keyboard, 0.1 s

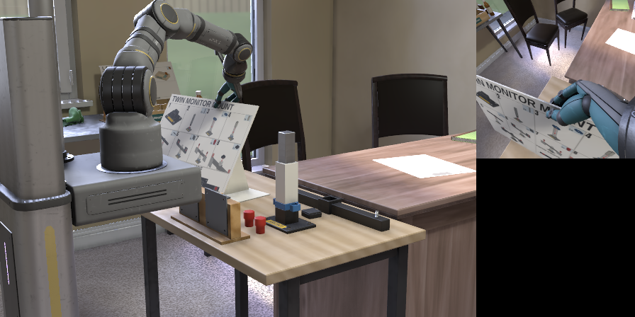R -65 265 1918, -69 69 21, 66 49 56, 0, tips 13 34 104, 19 43 104, 5 43 105. Base. Camera 514, 0 22 98, 100 2 0

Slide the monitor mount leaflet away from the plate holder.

> d1 thumb -2 -8 8 index 1 4 3 middle 0 4 3
